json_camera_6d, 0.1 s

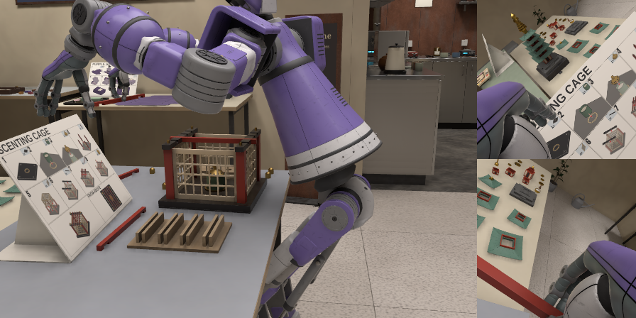R -417 -219 1702, 2 97 25, -90 -9 43, 9, tips 15 35 124, 23 59 125, 7 59 125, -10 42 61. L -369 -105 1054, 2 97 25, 91 8 -40, 96, tips 15 12 123, 21 -106 124, 4 -106 125, -13 -107 122. Base. Camera 481, -2 -97 -25
{"right": {"position": [-0.417, -0.219, 1.702], "rotation": [-0.439, 0.239, -0.866, -0.898, -0.092, 0.430], "gripper": 0.009, "thumb": [0.015, 0.035, 0.124], "index": [0.023, 0.059, 0.125], "middle": [0.007, 0.059, 0.125], "ring": [-0.010, 0.042, 0.061]}, "left": {"position": [-0.369, -0.105, 1.054], "rotation": [0.406, -0.239, 0.882, 0.913, 0.081, -0.399], "gripper": 0.096, "thumb": [0.015, 0.012, 0.123], "index": [0.021, -0.106, 0.124], "middle": [0.004, -0.106, 0.125], "ring": [-0.013, -0.107, 0.122]}, "base": [0.000, 0.000, 0.000]}

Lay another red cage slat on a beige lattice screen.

{"right": {"position": [-0.417, -0.219, 1.702], "rotation": [-0.438, 0.239, -0.866, -0.898, -0.091, 0.430], "gripper": 0.000, "thumb": [0.016, 0.040, 0.123], "index": [0.023, 0.056, 0.124], "middle": [0.007, 0.056, 0.124], "ring": [-0.010, 0.042, 0.061]}, "left": {"position": [-0.369, -0.105, 1.054], "rotation": [0.406, -0.239, 0.882, 0.913, 0.083, -0.398], "gripper": 0.096, "thumb": [0.015, 0.012, 0.123], "index": [0.021, -0.106, 0.124], "middle": [0.004, -0.106, 0.125], "ring": [-0.013, -0.107, 0.122]}, "base": [-0.008, -0.001, -0.087]}
